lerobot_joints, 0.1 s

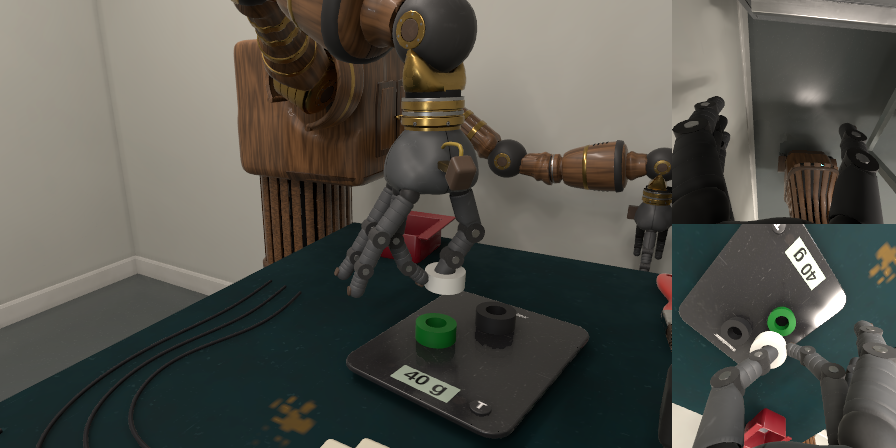R joints -30 124 75 -51 68 -57, 517 -640 868, 2 -3 -100, -72 -70 1, 5, tips 0 -15 145, 23 83 143, 0 8 147, -23 87 142. L joints 48 0 50 0 -98 90, 699 237 605, 0 0 -100, 0 -100 0, 126, tips 0 76 145, 23 -74 147, 0 -74 147, -23 -74 147. Torso joints 531. Camera 710 -1101 1077, -53 79 -30, 84 55 -3
{"right_j1.pos": -30.0, "right_j2.pos": 124.4, "right_j3.pos": 74.6, "right_j4.pos": -51.4, "right_j5.pos": 67.5, "right_j6.pos": -57.1, "right_grip.pos": 4, "right_thumb_x.pos": 0.0, "right_thumb_y.pos": -14.9, "right_thumb_z.pos": 144.7, "right_index_x.pos": 23.0, "right_index_y.pos": 83.3, "right_index_z.pos": 142.7, "right_middle_x.pos": 0.0, "right_middle_y.pos": 8.2, "right_middle_z.pos": 146.6, "right_ring_x.pos": -23.0, "right_ring_y.pos": 86.6, "right_ring_z.pos": 141.5, "left_j1.pos": 47.7, "left_j2.pos": 0.0, "left_j3.pos": 49.7, "left_j4.pos": 0.0, "left_j5.pos": -97.5, "left_j6.pos": 90.0, "left_grip.pos": 100, "left_thumb_x.pos": 0.0, "left_thumb_y.pos": 75.8, "left_thumb_z.pos": 144.9, "left_index_x.pos": 23.0, "left_index_y.pos": -74.1, "left_index_z.pos": 146.5, "left_middle_x.pos": 0.0, "left_middle_y.pos": -74.1, "left_middle_z.pos": 146.5, "left_ring_x.pos": -23.0, "left_ring_y.pos": -74.1, "left_ring_z.pos": 146.5, "t1.pos": 531.1}

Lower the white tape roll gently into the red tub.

{"right_j1.pos": -21.0, "right_j2.pos": 120.0, "right_j3.pos": 86.1, "right_j4.pos": -59.0, "right_j5.pos": 70.8, "right_j6.pos": -49.6, "right_grip.pos": 0, "right_thumb_x.pos": 0.0, "right_thumb_y.pos": -8.6, "right_thumb_z.pos": 142.1, "right_index_x.pos": 23.0, "right_index_y.pos": 82.8, "right_index_z.pos": 143.1, "right_middle_x.pos": 0.0, "right_middle_y.pos": -0.2, "right_middle_z.pos": 143.0, "right_ring_x.pos": -23.0, "right_ring_y.pos": 91.0, "right_ring_z.pos": 138.3, "left_j1.pos": 47.7, "left_j2.pos": 0.0, "left_j3.pos": 49.8, "left_j4.pos": 0.0, "left_j5.pos": -97.5, "left_j6.pos": 90.0, "left_grip.pos": 100, "left_thumb_x.pos": 0.0, "left_thumb_y.pos": 75.8, "left_thumb_z.pos": 144.9, "left_index_x.pos": 23.0, "left_index_y.pos": -74.1, "left_index_z.pos": 146.5, "left_middle_x.pos": 0.0, "left_middle_y.pos": -74.1, "left_middle_z.pos": 146.5, "left_ring_x.pos": -23.0, "left_ring_y.pos": -74.1, "left_ring_z.pos": 146.5, "t1.pos": 531.1}
